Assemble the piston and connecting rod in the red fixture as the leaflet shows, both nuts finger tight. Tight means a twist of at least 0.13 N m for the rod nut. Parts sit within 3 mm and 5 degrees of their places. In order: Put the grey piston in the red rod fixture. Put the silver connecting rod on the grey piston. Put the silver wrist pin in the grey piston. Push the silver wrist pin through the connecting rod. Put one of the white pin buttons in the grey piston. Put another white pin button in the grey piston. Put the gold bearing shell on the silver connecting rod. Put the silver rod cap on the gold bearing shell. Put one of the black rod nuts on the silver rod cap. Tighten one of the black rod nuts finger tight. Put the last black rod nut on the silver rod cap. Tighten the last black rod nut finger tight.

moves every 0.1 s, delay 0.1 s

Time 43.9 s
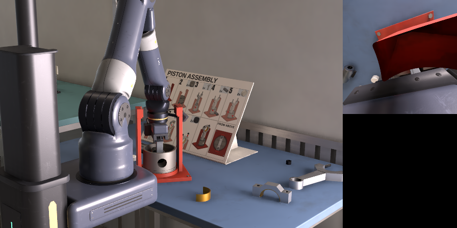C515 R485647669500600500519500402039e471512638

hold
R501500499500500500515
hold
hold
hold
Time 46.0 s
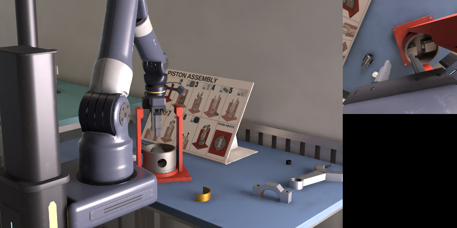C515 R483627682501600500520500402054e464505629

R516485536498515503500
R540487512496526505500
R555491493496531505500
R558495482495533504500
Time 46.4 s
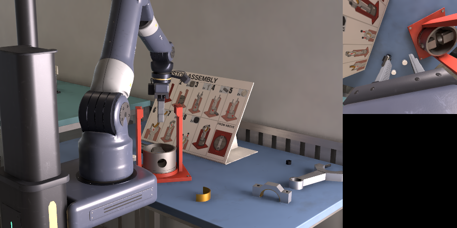C515 R490620698496600496498496400051e468511637

R559499477494534503500
R559502475494535502500
R557504474494534500500
R557507473494534499500
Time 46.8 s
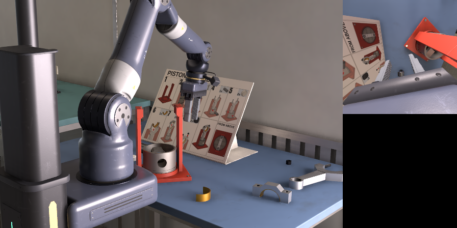C515 R515620689488599492449487415051e482514636

R557509473494534499500
R558511472494534498500
R556512472494533497500
R556513472495534496500
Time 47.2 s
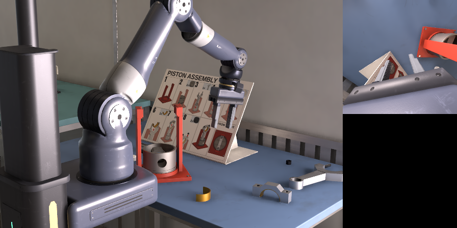C515 R540623677484598491414481453051e497521634

R556514472496533495500
R557516472496533494500
R556516474497533494500
R556516474497534494500
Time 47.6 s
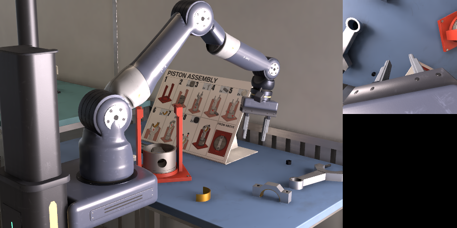C515 R564630665485599492401486503051e511530630

R557516474498534493500
R558516476500533492500
R557515478501533492500
R555514480502531492500
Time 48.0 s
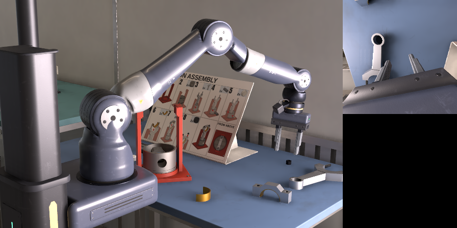C515 R589637653491599495414495551051e524544625

R544511485502525493500
R531507490502518495500
R516503496501509497500
R504500499
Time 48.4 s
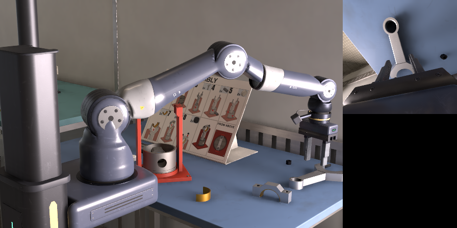C515 R609642646499600499440500580051e533558620

hold
hold
hold
hold
R499499501
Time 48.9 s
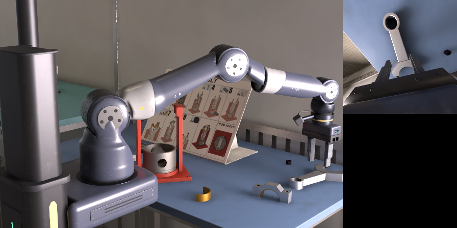C515 R610642646500600499442500581051e533559620

hold
hold
hold
R498507500
R497517501
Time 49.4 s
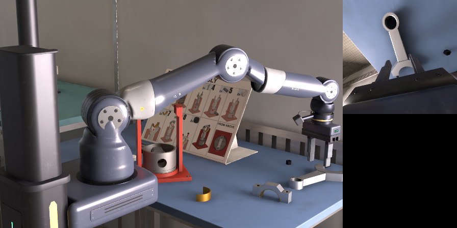C515 R610643646500600499442500581051e533559620

R497523501
R497523500
R498521500
R499517500
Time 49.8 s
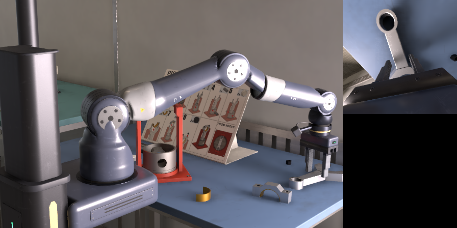C515 R609653646499600499442500581051e534563621

R500509500
hold
R499499499
R499499499500500500460
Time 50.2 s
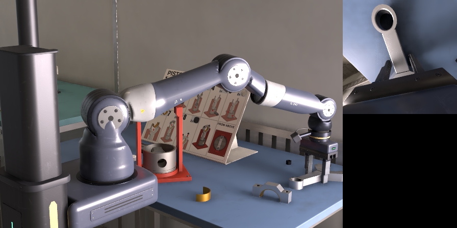C515 R609656647500600499442500581051e535566621

R499499499500500500460
R499499500501500500460
R499499500501500500464
hold
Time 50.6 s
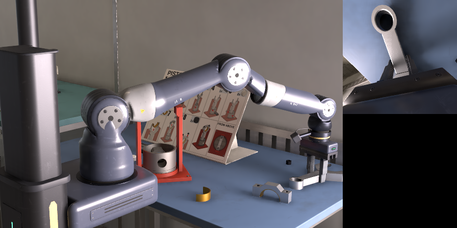C515 R609656646499600500442500581034e535566621

hold
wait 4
R499486499
R496473499501498502500
R484463497505491507500
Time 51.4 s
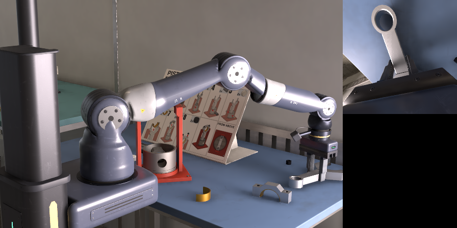C515 R609653646499600500441499581034e535565621

R469464493510485513500
R456465490516480518500
R449469490520477519500
R448471490525478517500
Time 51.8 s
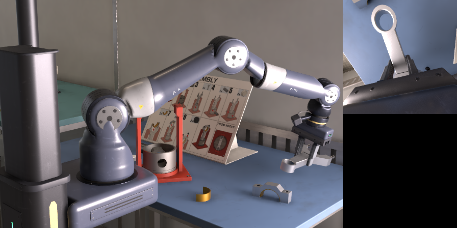C515 R594639644477596515426473562034e532553616

R447469490529479515500
R447468490533482511500
R448468490535485507500
R449468489537489503500
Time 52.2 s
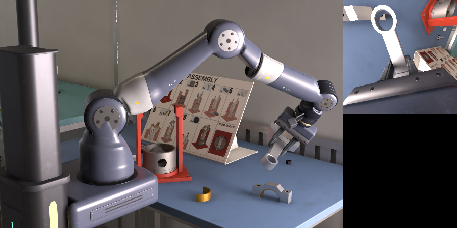C515 R572627640452577543422441519034e529541606

R451468490539492500500
R453469490539496495500
R454469490538500491500
R456469489536504488500
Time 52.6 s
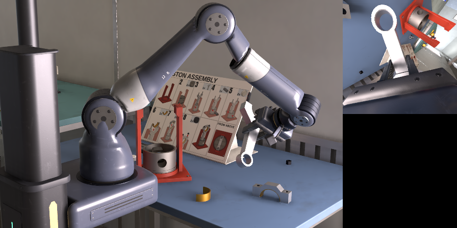C515 R551615637450545574418447477034e522529594

R458470489534507486500
R460472489531511483500
R463474490528514482500
R471479492521512486500
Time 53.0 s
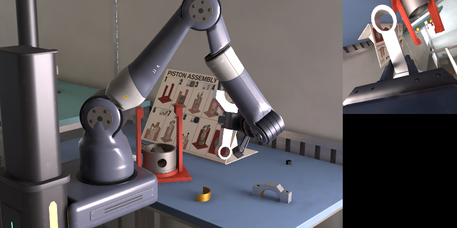C515 R533603633469514594406483471034e513521584

R480484494514509490500
R489491497507504494500
hold
hold
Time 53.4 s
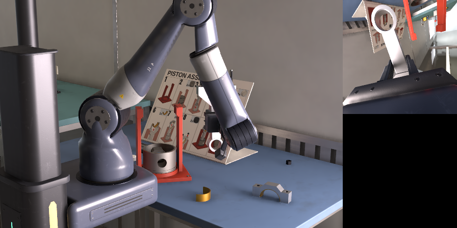C515 R526597631480501598402500480034e509518580

R500499500501500501500
hold
B500501500
B496508500
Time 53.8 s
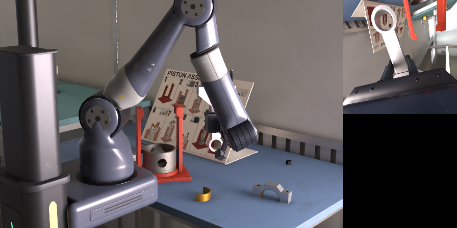C515 R526597631480500598402500480034e510518580

B490520500
B484534499
B479545499
B477548499
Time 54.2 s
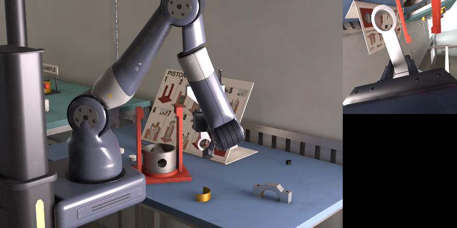C515 R515597634480500598402500480034e501518582

B477548499
B479544499
B484534500
B490521500
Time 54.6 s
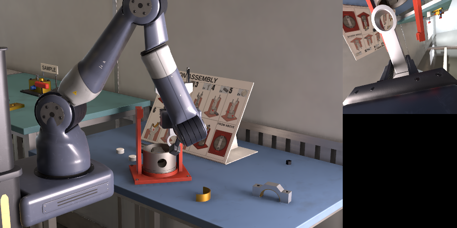C515 R493597642481500598402500481034e479518590

hold
hold
hold
hold
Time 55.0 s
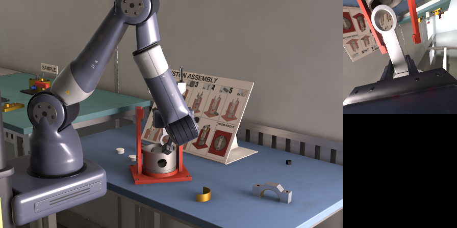C515 R491597643481500598402500481034e474518591

hold
R496501511
R492503523
R490505533
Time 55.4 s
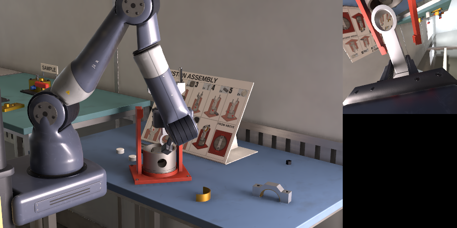C515 R490598646481500598402500481034e474518592

R491506536
R492506533
R494504526
R496502514
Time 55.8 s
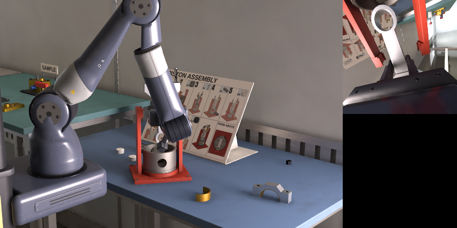C515 R486601660481500598402500481034e476519602

hold
hold
hold
hold
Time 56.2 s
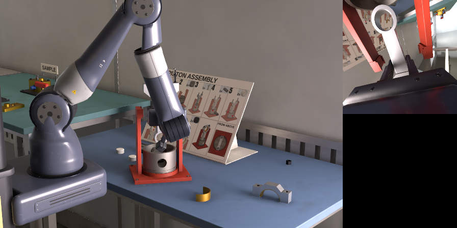C515 R486601662481500598402500481034e477520605

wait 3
R500499499
hold
R500498500
hold
R498504502
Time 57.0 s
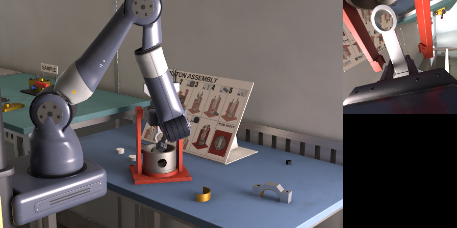C515 R486601662481500598402500481034e477520605

R495513504501500500500
R494516505
R496512503
R497508501
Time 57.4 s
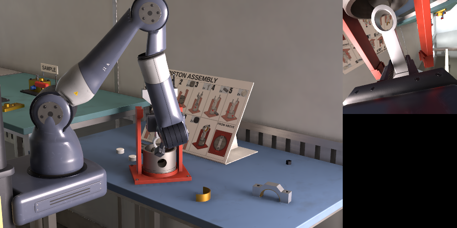C515 R485607664481499598402500481034e481524606

R499505500
R499503500
hold
hold
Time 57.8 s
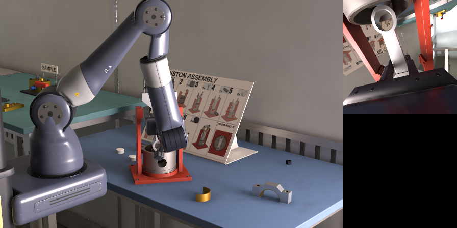C515 R484609664481499598402500481034e483526607

hold
R499499500
R499498500
hold
R500498499
R500500498
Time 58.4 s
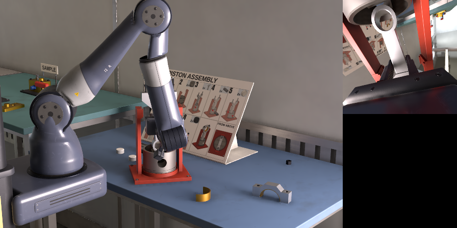C515 R484609664481500598402500481034e483526607

R500501499
hold
R499499500
hold
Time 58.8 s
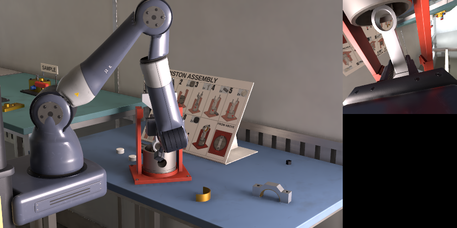C515 R484609664481500598402500481034e483526606

hold
R499505500
R499512500
R500513500
R500509500
